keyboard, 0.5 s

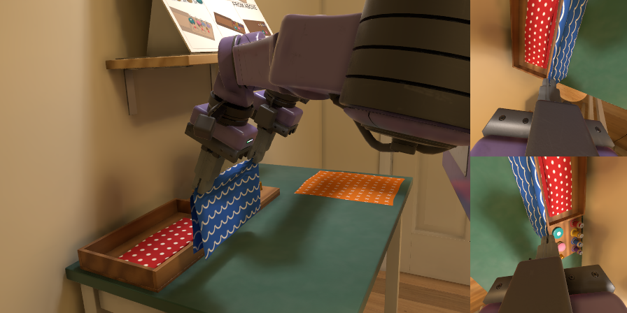R 32 197 783, -38 90 22, -78 -44 44, 2. L -63 197 617, -38 90 22, 78 43 -45, 2. Base. Camera 373, -1 24 97, 100 5 0

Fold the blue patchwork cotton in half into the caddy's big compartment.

R> a46 f1 w14 i4 j8 x2 L> a46 f2 w15 i5 j8 x2
